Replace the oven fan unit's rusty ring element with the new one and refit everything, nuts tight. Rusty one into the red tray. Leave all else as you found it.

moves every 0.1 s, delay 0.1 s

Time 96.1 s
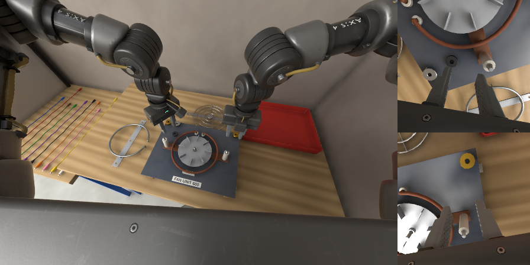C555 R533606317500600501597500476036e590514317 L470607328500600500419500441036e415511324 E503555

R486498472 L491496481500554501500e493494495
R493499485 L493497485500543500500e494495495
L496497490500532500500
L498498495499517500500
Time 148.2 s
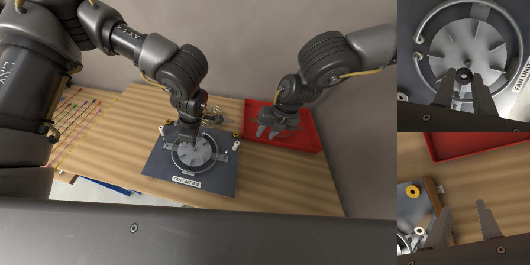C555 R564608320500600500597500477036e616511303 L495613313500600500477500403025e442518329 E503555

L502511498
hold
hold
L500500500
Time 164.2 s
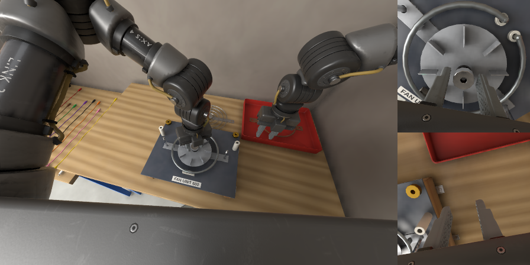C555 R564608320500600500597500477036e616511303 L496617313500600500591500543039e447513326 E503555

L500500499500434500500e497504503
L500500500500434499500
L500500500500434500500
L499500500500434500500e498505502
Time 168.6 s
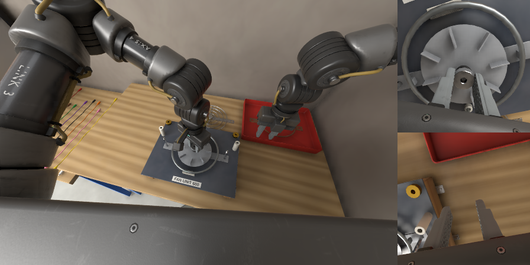C555 R564608320500600500597500477036e616511303 L496617312500600499435500576027e445518329 E503555

L500500500500566500500
L500500500500566500500e503493497
L500500500500567500500
L500500500500567500500
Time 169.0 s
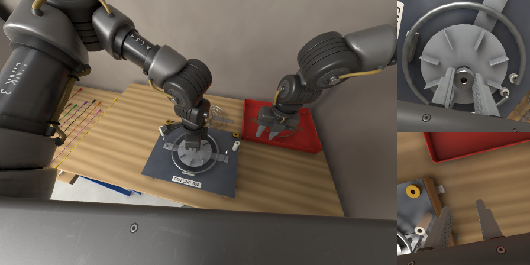C555 R564608320500600500597500477036e616511303 L496617312500600499517501599027e446516328 E503555

L500500500500566500500
L500500500500566500500e503494497
L500500500500562500512
L500500499500541500500
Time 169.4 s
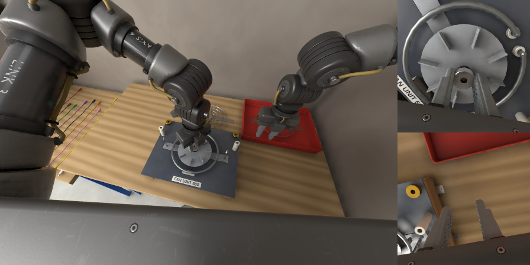C555 R564608320500600500597500477036e616511303 L496617313500600500588501548027e447514327 E503555

L500500499500518500500
L500500500
L500500501500496500500
L500500500500475500500
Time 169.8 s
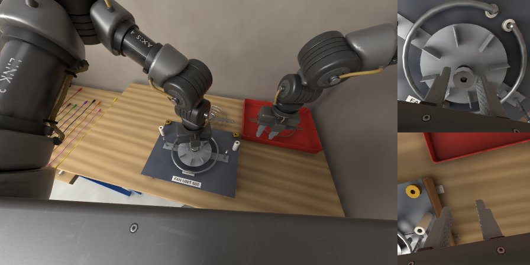C555 R564608320500600500597500477036e616511303 L496617312499600500599501513039e448513326 E503555

L500499500500452500500e498502501
L500500500500438500500
L500500500500434500500
L500500499500434500500e497505503
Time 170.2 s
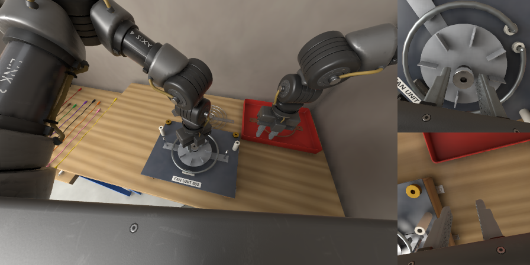C555 R564608320500600500597500477036e616511303 L496617313499600500572501570039e447514327 E503555

L500500500501434500500
L499500500501434500500
L500500500500434500500e497505502
L500500500500434499500
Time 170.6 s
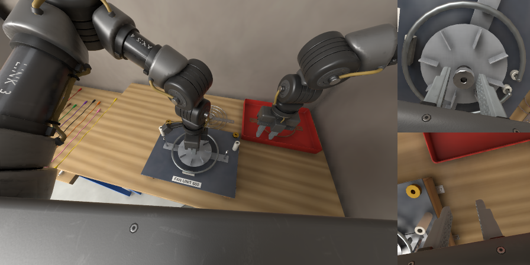C555 R564608320500600500597500477036e616511303 L496617313500600500502500600039e446516328 E503555

L500500500500434500500
L500500500500435500500
L500500500500434500500e500503501
L500500500500434500500
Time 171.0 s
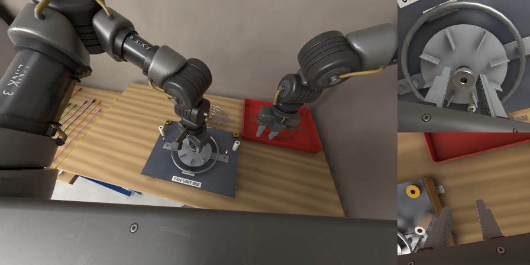C555 R564608320500600500597500477036e616511303 L496617312500600500424500565039e445518329 E503555

L500500499500435500500
L500500499500434500500
L500500500500434500500e499503501
L500499500500434500500
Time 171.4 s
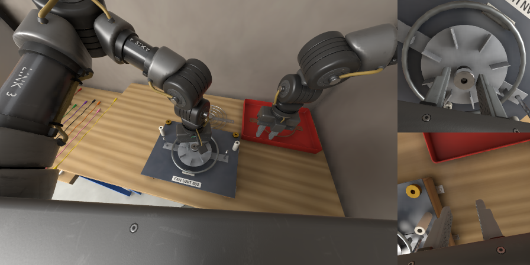C555 R564608320500600500597500477036e616511303 L496617312500600500402500482039e444520330 E503555

L500499500500435500500
L500500499500434500500
L499501500500434500500e499504502
L500500500500434500500
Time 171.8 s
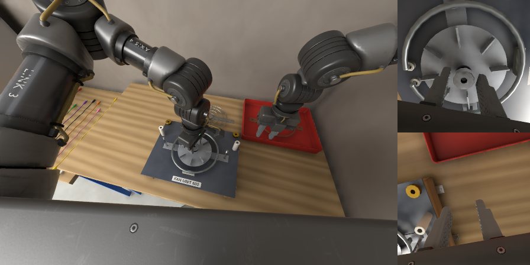C555 R564608320500600500597500477036e616511303 L496617313500600500452500412039e444522330 E503555

L500499500500435500500
L500500499500434500500
L499500500500438500485e499504501
L500500500500459500500
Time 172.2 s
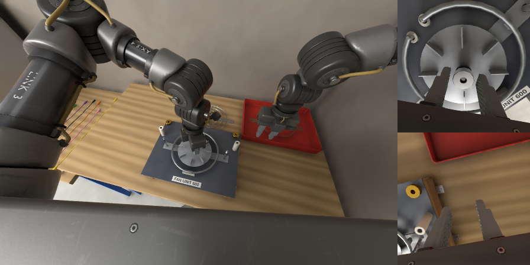C555 R564608320500600500597500477036e616511303 L496617312500600500539501408039e444524331 E503555

hold
hold
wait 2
L500500500500500499494
hold
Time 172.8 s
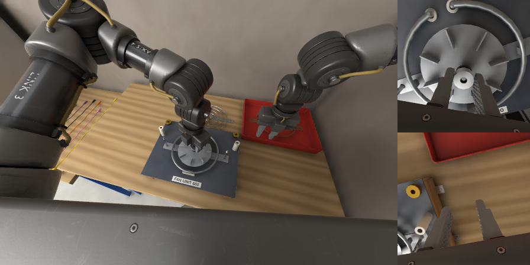C555 R564608320500600500597500477036e616511303 L496617313499600500569501428029e444524331 E503555

hold
L500500500500525500500
L500500499500549500500
L500500500500564500500e501494498
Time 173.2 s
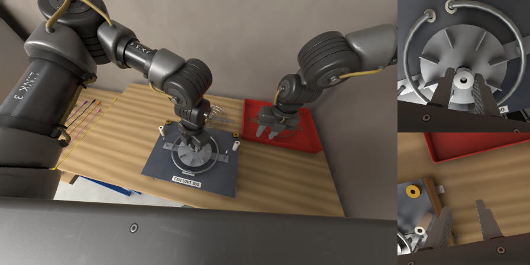C555 R564608320500600500597500477036e616511303 L496617313500600500553500415029e444524331 E503555

L500500500500565500500
L500500500500567500500
L500500500500566501500
L500500500500566501500e503493498
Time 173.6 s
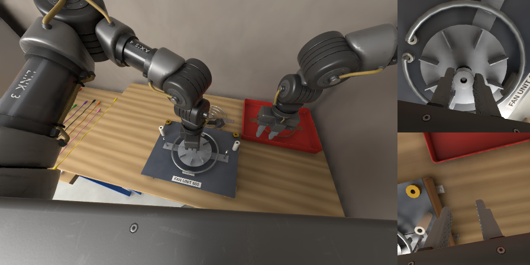C555 R564608320500600500597500477036e616511303 L496617313500600500469500405029e444523330 E503555

L500500500500566500500
L500500500500566500500
L500500500500566500500e502494498
L500500500500565500500
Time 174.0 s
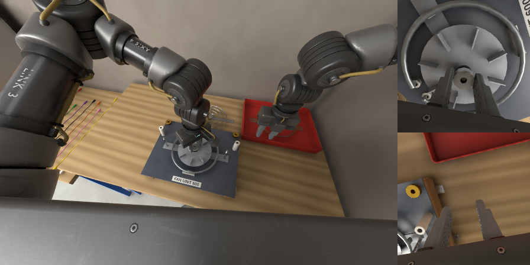C555 R564608320500600500597500477036e616511303 L496617313500600500411500454029e444521330 E503555

L500500500500565500500
L500500500500566500500
L500500500500566500500e503494497
L500500500500566500500
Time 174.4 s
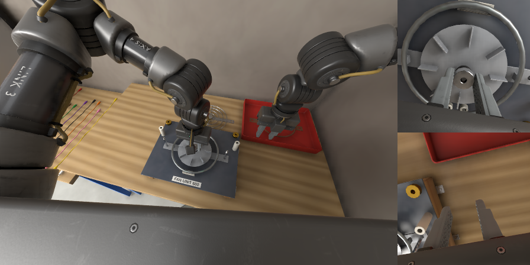C555 R564608320500600500597500477036e616511303 L496617312500600500413500550029e445519329 E503555

L500500500500566500500
L500500500500566500500e504494497
L500500500500566500500
L500500500500567500500
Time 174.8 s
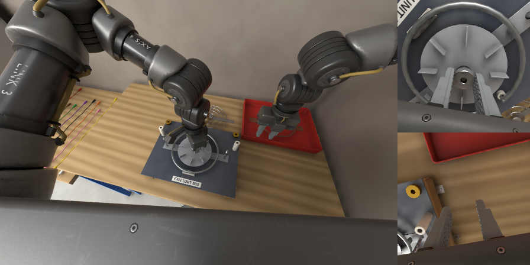C555 R564608320500600500597500477036e616511303 L496617312500600500473500596029e446517328 E503555

L500500500500565500500
L500500500500565500500e503494497
L500500500500566500500
L500500500500566500500
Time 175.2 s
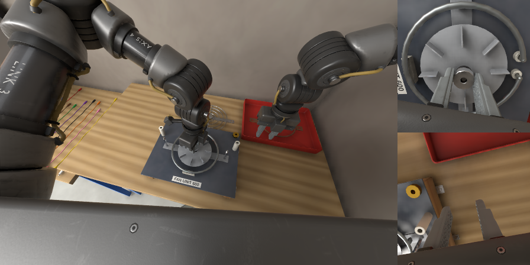C555 R564608320500600500597500477036e616511303 L496617312500600500558500581029e447515327 E503555

L500500499500562500511
L500500499500541500500e503495498
L500500499500518500500
L500500500
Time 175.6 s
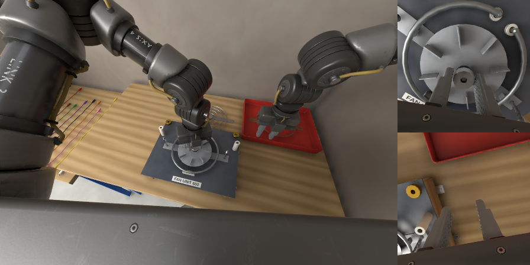C555 R564608320500600500597500477036e616511303 L496617312500600500599500516039e448513326 E503555

L500500500500496500500
L500500501500475500500
L500500500500452500500
L500500500500438500500e497504502
